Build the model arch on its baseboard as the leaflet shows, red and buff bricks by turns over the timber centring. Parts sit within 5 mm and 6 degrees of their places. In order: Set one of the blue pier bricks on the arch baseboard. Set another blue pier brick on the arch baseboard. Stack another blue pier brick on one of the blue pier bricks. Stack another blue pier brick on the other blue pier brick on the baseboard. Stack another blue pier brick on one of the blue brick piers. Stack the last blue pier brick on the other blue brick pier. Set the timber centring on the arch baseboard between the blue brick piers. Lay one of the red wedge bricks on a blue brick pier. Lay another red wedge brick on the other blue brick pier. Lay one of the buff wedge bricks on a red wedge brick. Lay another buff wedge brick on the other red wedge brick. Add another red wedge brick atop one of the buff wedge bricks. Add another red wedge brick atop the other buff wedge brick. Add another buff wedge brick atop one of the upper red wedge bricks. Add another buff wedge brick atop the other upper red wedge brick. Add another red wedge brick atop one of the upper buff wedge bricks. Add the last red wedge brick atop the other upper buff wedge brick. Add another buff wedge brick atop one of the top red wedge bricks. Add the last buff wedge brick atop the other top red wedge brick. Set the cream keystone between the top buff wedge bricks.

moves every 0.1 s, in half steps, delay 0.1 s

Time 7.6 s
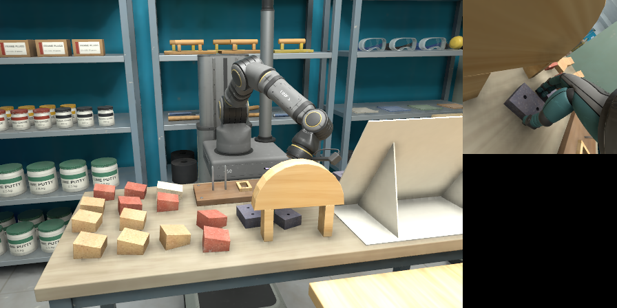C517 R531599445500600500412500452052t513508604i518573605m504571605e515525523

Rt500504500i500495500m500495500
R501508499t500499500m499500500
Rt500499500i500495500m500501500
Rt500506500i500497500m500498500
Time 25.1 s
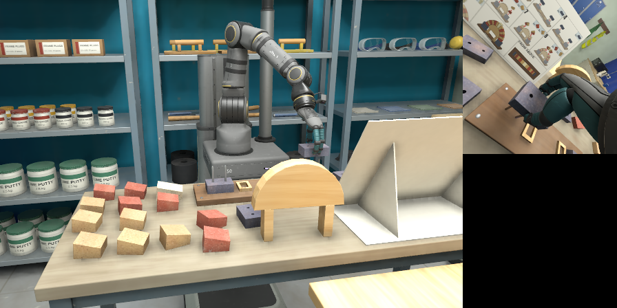C517 R560576495501600500516500401044t513510604i518566605m503567605e510496577

R499526499500498500500
R499534499
R499542499
R499556499
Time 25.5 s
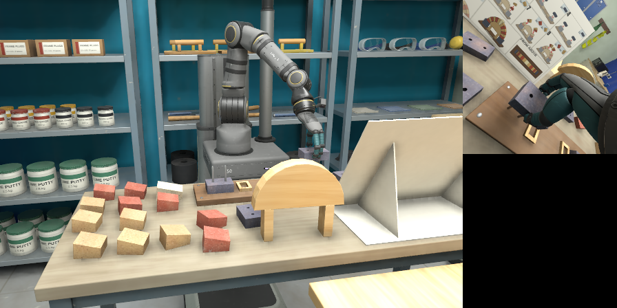C517 R560580495501600500516500401044t513510604i518566605m503567605e510496574

R499566499
R499572499
R500572500
R500562500
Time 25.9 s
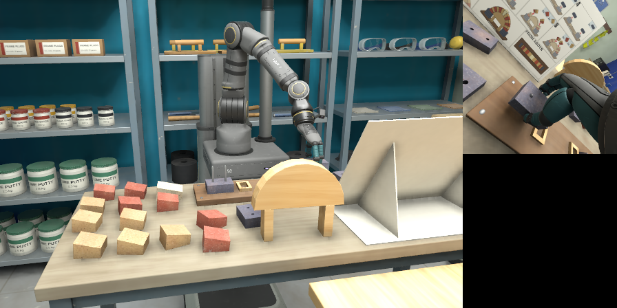C517 R560588495500600500516500401044t513510604i518566605m503567605e509497567

R500548500
R500530500
hold
hold
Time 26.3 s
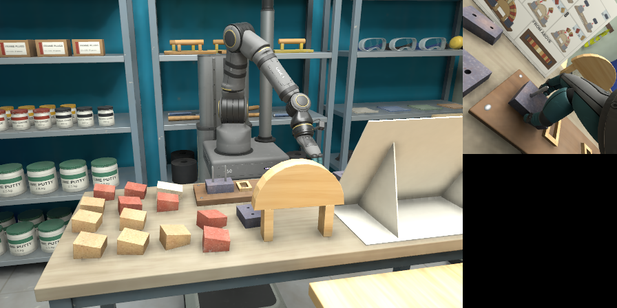C517 R560597495501600500516500401044t513510604i518566605m503567605e509499559

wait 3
R499500499t501515498i499490498m500496499
Rt500499500i500499500m500499500
Ri500501500m500501500
R499496499t500499500i500502500m500502500
R499482501t500499500i500502500m500503500
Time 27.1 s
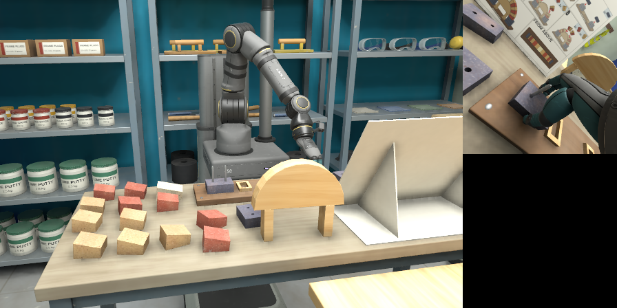C517 R560598495501600500516500401048t513507604i518567605m503568605e509499559

R499464499t500498500i500503500m500503500
R499444499t500493500i500508500m500508500
R501430499t500491500i500510500m500510500
R523418500t500494500i500508500
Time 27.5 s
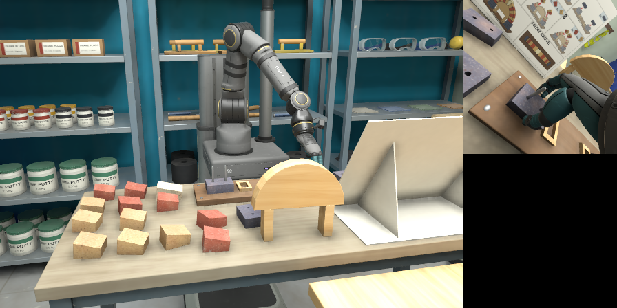C517 R560593495501600500516500401059t513503604i518574606m503574605e509497565

R551414502
R589430505500498500500
R620452508
R642480509500496500500t500501500e518528386
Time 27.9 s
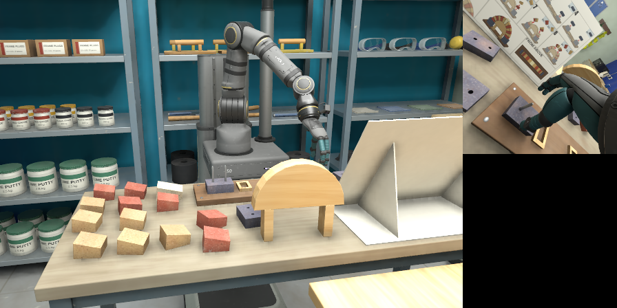C517 R568581495501600500517500401069t513498604i518579606m503580605e510497565

R650498508e536544371
R653512508500496500500
R653520508499496499500
R653528508
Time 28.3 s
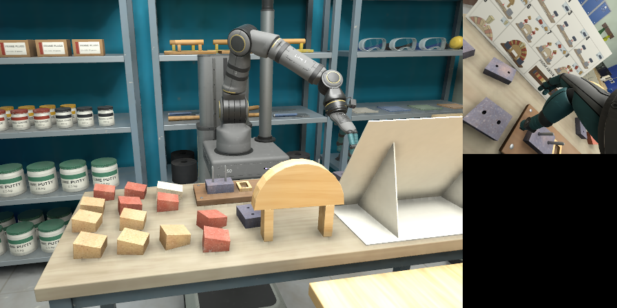C517 R587580497500600500518500402068t513499604i518579606m503580605e514502551

R653532508499496499500
R652534510499496499500
R652536510500496500500
R643538510499496499500
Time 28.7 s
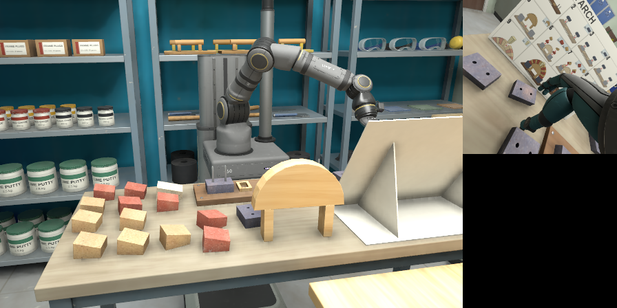C517 R613585498500600501520501402068t513499604i518579606m503580605e534517538

R633538509499496499500
R606536508
R581532505
R550526503499498499500
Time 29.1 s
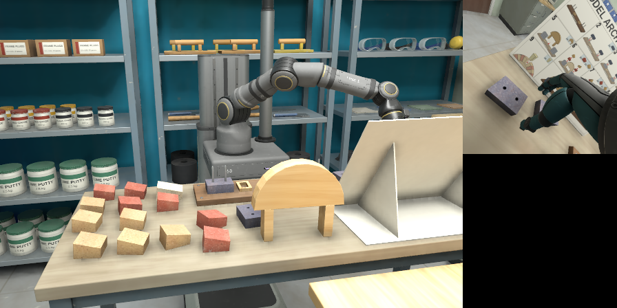C517 R633590500499600501521501402068t513499604i518579606m503580605e549532540

R528522502
hold
hold
hold
